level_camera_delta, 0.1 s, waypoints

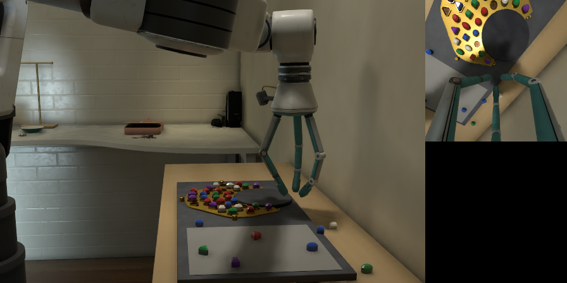R 156 237 823, 3 100 0, 98 -3 18, 25, tips 0 -18 200, 16 9 200, -17 9 200. Base. Camera 301, 0 17 98, 100 0 0

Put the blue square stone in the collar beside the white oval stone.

R526515413501534498499t500500500i500500500m500500500 B500500500
